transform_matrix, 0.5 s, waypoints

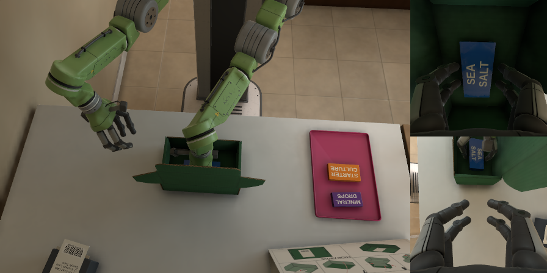R 562 -281 1028, 19 41 -89, 98 0 21, 32, tips 19 -24 147, 18 24 147, -18 24 147, -18 -24 147. L 586 -56 887, 0 0 -100, -100 0 0, 71, tips 18 43 147, 18 -44 147, -18 -43 147, -18 43 147. Base. Camera 966 -10 1932, -43 -4 -90, -7 100 -1
right matrix: -0.084 0.978 0.190 0.562 0.914 -0.001 0.406 -0.281 0.397 0.207 -0.894 1.028; gripper: 0.032; thumb: 0.019 -0.024 0.147; index: 0.018 0.024 0.147; middle: -0.018 0.024 0.147; ring: -0.018 -0.024 0.147
left matrix: -0.001 -1.000 0.000 0.586 -1.000 0.001 0.004 -0.056 -0.004 0.000 -1.000 0.887; gripper: 0.071; thumb: 0.018 0.043 0.147; index: 0.018 -0.044 0.147; middle: -0.018 -0.043 0.147; ring: -0.018 0.043 0.147
base: 0.000 0.000 0.000

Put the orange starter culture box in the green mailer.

right matrix: -0.084 0.978 0.191 0.562 0.915 -0.001 0.405 -0.281 0.396 0.209 -0.894 1.030; thumb: 0.019 -0.025 0.147
left matrix: 0.001 -1.000 0.001 0.580 -1.000 -0.001 0.002 0.001 -0.002 -0.001 -1.000 0.970; gripper: 0.066; thumb: 0.018 0.042 0.147; index: 0.018 -0.041 0.147; middle: -0.018 -0.041 0.147; ring: -0.018 0.042 0.147
